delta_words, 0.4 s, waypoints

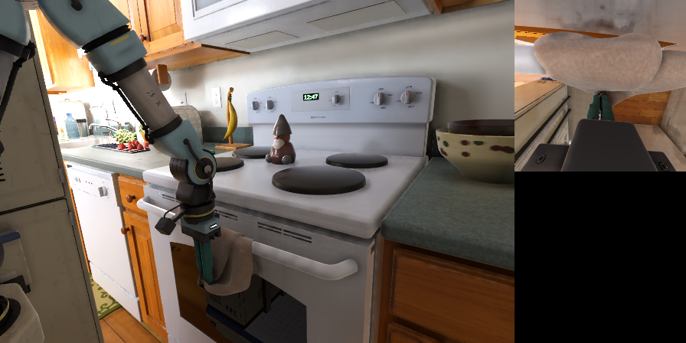R -129 350 509, 0 100 1, 77 0 -63, 3. Camera 1118, -1 24 97, 100 5 0

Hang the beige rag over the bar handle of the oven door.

R down 1 open 40
